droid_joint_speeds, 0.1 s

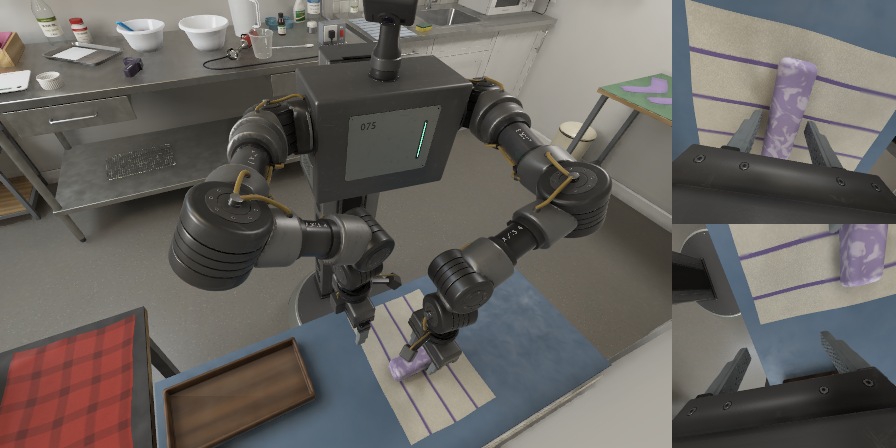R joints 106 21 -121 132 -61 -5 100, 382 -170 82, 0 1 -100, 99 10 0, 98. L joints 95 -8 -115 83 -65 8 96, 493 -30 38, 0 0 -100, -100 -10 0, 60. Torso joints 731. Base. Camera 704 -333 772, -65 24 -73, 31 95 3

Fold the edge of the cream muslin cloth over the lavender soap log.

[-0.08, -0.19, 0.03, -0.02, 0.00, -0.06, 0.17, 0.41, 0.20, 0.20, 0.18, 0.72, -0.10, -0.08, 0.47, 0.46, -0.005, 0.000, 0.000, 0.00]
